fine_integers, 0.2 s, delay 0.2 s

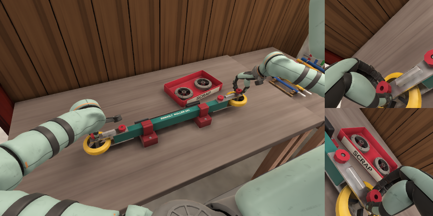R 531 -328 112, 0 0 -100, 98 20 0, 20, tips 13 22 104, 17 55 106, 3 54 105. L 534 321 111, 0 0 -100, -98 -20 0, 19, tips 14 -23 104, 18 -56 105, 3 -54 105. Base. Camera 40 282 636, 67 -31 -67, -41 -91 1
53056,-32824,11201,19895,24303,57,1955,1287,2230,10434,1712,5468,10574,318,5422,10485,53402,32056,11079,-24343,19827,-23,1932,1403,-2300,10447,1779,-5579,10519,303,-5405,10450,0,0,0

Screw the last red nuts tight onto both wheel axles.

52943,-32838,10760,24082,20150,-106,491,1560,4165,9818,1665,3869,9993,363,5120,10321,53270,32103,10577,-20209,24179,110,491,1503,-4100,9847,1708,-4263,10115,337,-4922,10267,4,9,6
